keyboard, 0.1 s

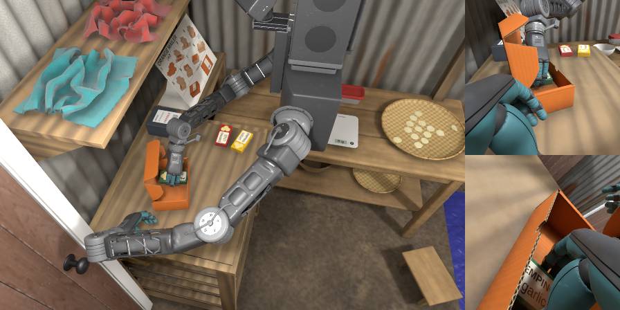R -257 1184 778, -23 97 7, -2 7 -100, 51, tips 16 14 124, 21 80 125, 4 80 125, -13 80 122. L -302 1102 502, 50 86 8, 2 8 -100, 52, tips 15 -13 124, 21 -80 125, 4 -81 125, -13 -81 121. Base. Camera 1216, -1 80 60, 100 2 0

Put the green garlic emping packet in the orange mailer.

R> a2 w1 q1 x15 L> x1
